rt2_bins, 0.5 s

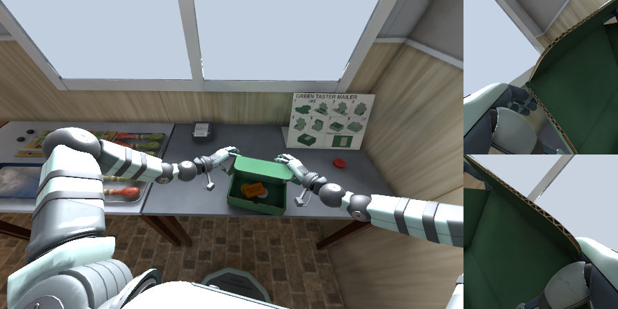R 536 -97 168, 36 48 -80, 70 42 57, 79, tips 12 -7 104, 18 84 105, 3 85 105, -11 86 102. L 536 97 165, 38 -49 -78, -70 40 -59, 75, tips 13 6 104, 24 -79 107, 3 -85 105, -10 -86 102. Base. Camera 130 16 696, 64 13 -76, 21 -98 0

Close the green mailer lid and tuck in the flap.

0 124 131 127 139 121 165 4 128 128 128 127 129 128 128 128 128 128 128 128 123 125 127 118 120 91 3 128 128 128 123 125 128 128 128 128 128 128 128 128 128 128
